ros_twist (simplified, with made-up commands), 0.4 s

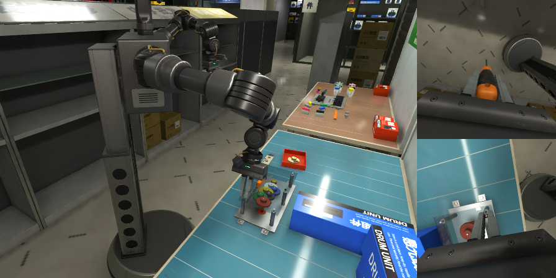R 356 -449 94, -18 -20 -96, -74 67 0, 8. L 401 380 290, 0 0 -100, -69 -72 0, 33. Base. Camera 86 -1112 661, 18 87 -45, 98 -19 2

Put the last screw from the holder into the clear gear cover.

right_twist: {linear: {x: 0.000, y: 0.000, z: -0.015}, angular: {x: 0.00, y: 0.01, z: 0.00}}
right_gripper: {position: 0.000}
left_twist: {linear: {x: 0.000, y: 0.000, z: 0.000}, angular: {x: 0.00, y: 0.00, z: 0.00}}
left_gripper: {position: 0.001}
cmd_vel: {linear: {x: 0.000, y: 0.000}, angular: {z: 0.000}}
